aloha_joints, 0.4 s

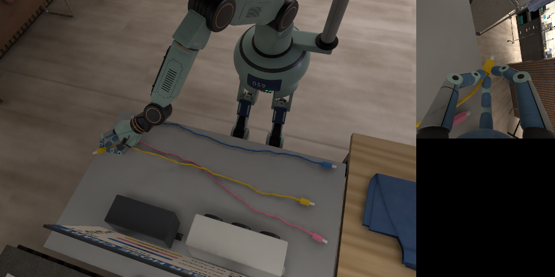R joints 28 47 88 67 -27 18, 578 -454 943, 40 -73 -56, -62 -66 42, 11, tips 0 -9 145, 18 10 147, -8 7 149. Torso joints 288. Base. Camera 966 104 1864, -48 -21 -85, -30 95 -7
[0.496, 0.816, 1.539, 1.171, -0.472, 0.311, 0.08, 0.000, -0.009, 0.145, 0.018, 0.010, 0.147, -0.008, 0.007, 0.149, 0.288, 0.000, 0.000, 0.000]

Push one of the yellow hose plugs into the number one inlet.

[0.534, 0.754, 1.656, 0.457, -0.363, 0.799, 0.00, 0.000, 0.003, 0.138, 0.018, 0.010, 0.147, 0.004, -0.008, 0.139, 0.287, 0.000, 0.000, 0.000]
